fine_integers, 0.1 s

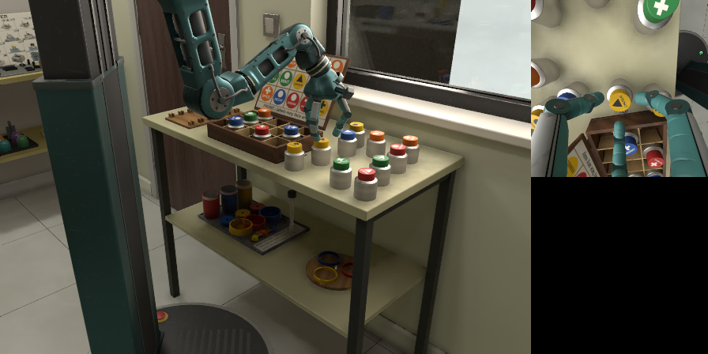R 395 187 79, 0 0 -100, -100 -3 0, 53, tips 0 -35 152, 30 17 152, -30 17 153. Base. Camera 233 -998 498, 1 91 -42, 100 -2 -1
39456,18670,7891,22488,-21894,8,5270,0,-3474,15213,2965,1712,15232,-3028,1748,15292,0,0,0

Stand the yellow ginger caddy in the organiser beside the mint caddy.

39442,18679,7391,22486,-21910,22,5042,0,-3277,15211,2746,1622,15230,-2783,1593,15239,1,0,1
